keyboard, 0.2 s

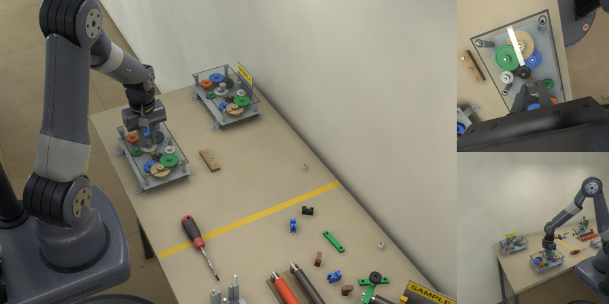R -234 995 1069, 0 100 0, -90 0 -44, 21. Base. Camera 1907, 0 70 72, 100 1 0

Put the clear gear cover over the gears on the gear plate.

> r1 z10
